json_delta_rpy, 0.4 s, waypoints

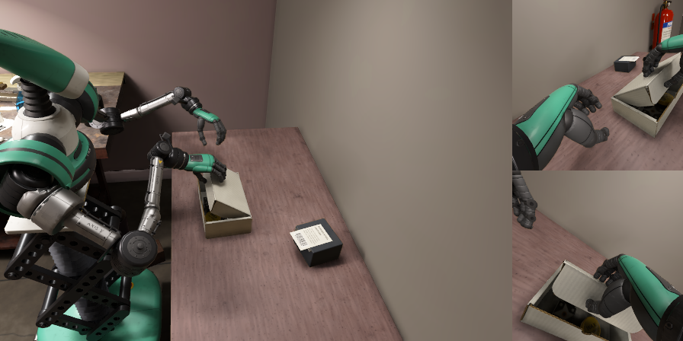R 482 21 1003, 34 10 -93, 94 4 35, 43, tips 15 18 125, 21 75 125, 4 76 125, -13 74 122, -27 74 109. L 497 224 1011, 5 -49 -87, -89 37 -27, 40, tips 15 -19 124, 21 -74 126, 4 -74 126, -12 -75 121, -28 -77 109. Base. Camera 404 -932 1805, 18 76 -63, 98 -19 6

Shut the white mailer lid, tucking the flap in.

{"right": {"position": {"x": -13.5, "y": -0.6, "z": -24.5}, "rotation": {"roll": 0.9, "pitch": -16.8, "yaw": -0.1}, "grip": 0.27, "thumb": {"thumb_x": 1.1, "thumb_y": 9.0, "thumb_z": -1.0}, "index": {"index_x": 0.0, "index_y": -1.9, "index_z": -0.2}, "middle": {"middle_x": 0.0, "middle_y": -2.4, "middle_z": -0.1}, "ring": {"ring_x": 0.1, "ring_y": -0.6, "ring_z": -0.1}, "little": {"little_x": 0.1, "little_y": -1.6, "little_z": 0.0}}, "left": {"position": {"x": 0.7, "y": -0.1, "z": -0.6}, "rotation": {"roll": 0.0, "pitch": 0.1, "yaw": 0.0}, "thumb": {"thumb_x": 0.2, "thumb_y": -0.3, "thumb_z": 0.0}, "index": {"index_x": 0.4, "index_y": 0.3, "index_z": 0.0}, "middle": {"middle_x": 0.0, "middle_y": 0.1, "middle_z": 0.0}, "ring": {"ring_x": -0.3, "ring_y": -0.1, "ring_z": -0.1}, "little": {"little_x": 0.0, "little_y": -0.2, "little_z": 0.0}}}
